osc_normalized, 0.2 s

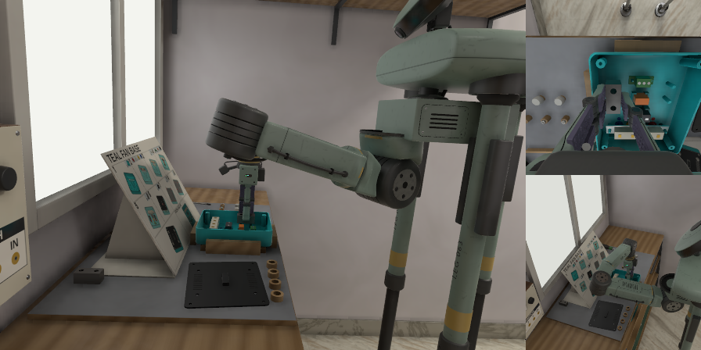R 528 -249 838, 0 0 -100, -1 100 0, 23. Base. Camera 536 751 1144, -5 -98 -19, -100 4 6

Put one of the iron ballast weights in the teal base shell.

[0.000, -0.001, -0.012, 0.002, -0.007, 0.000, 0.76, 0.000, 0.000, 0.000]
